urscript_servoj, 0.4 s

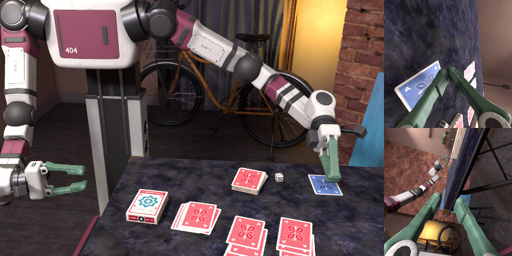R joints 22 -3 40 -92 92 -28, 387 48 8, -18 98 0, 0 0 -100, 26. L joints -10 62 41 -31 43 -6, 370 660 36, 84 3 -54, 54 2 84, 0. Torso joints 714. Camera 1128 398 481, -91 -9 -40, -9 100 0
servoj([0.3891, -0.0437, 0.7035, -1.6102, 1.6057, -0.4954]) # right
rq_move(188) # right
servoj([-0.1793, 1.0829, 0.7123, -0.5405, 0.7568, -0.1105]) # left
rq_move(255) # left
set_torso([0.714])

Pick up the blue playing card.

servoj([0.3877, -0.0441, 0.7064, -1.6113, 1.6059, -0.4946]) # right
servoj([-0.0460, 1.0179, 0.4975, -0.5901, 0.8549, -0.1995]) # left
